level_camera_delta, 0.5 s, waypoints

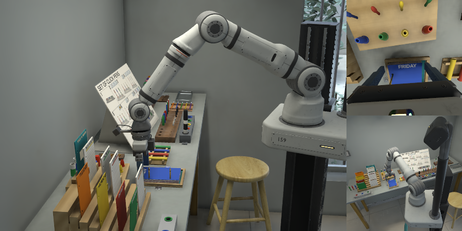R -109 713 1515, 5 100 0, 9 0 100, 110. Base. Camera 1531, 0 32 95, 100 0 0

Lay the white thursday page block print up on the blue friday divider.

R499491500498500502500 B500500500
